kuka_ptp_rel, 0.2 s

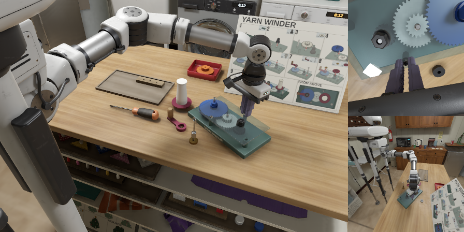R joints 3 94 100 79 84 81 134, 687 -400 889, 0 0 -100, 57 82 0, 9. Torso joints 664. Base. Camera -60 -451 1470, 71 29 -64, 37 -93 -1

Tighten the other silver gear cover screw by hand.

PTP_REL {A1 -0.13, A2 -0.36, A3 -0.46, A4 0.21, A5 0.64, A6 0.46, A7 21.88}
GRIP(6.2)
